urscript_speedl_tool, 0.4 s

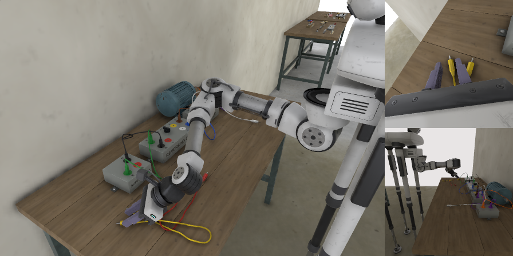R -186 609 501, -77 63 -3, -4 0 100, 30. Base. Camera 646, 0 52 86, 100 0 0

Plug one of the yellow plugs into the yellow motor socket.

speedl(in_tool([-0.022, 0.006, 0.032, 0.00, 0.00, 0.00]), a=5)
rq_move(206)
set_base([0.000, 0.000, 0.000])
